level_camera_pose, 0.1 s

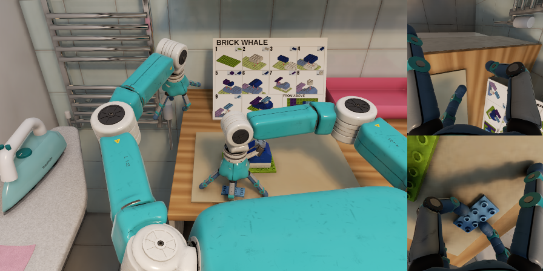R 73 656 655, 0 100 0, -19 0 -98, 26, tips 0 -21 111, 89 0 115, 0 19 111, -89 0 115. L -93 529 937, 0 93 36, -71 -26 66, 46, tips 0 30 123, 94 0 110, 0 -29 123, -97 0 108. Base. Camera 667, -1 58 82, 100 1 0
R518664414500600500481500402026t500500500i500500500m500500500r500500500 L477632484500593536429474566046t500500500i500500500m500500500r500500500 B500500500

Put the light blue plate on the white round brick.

R518661414499600500481500402012t500504498i496500503m500494497r502500501 Li503500497
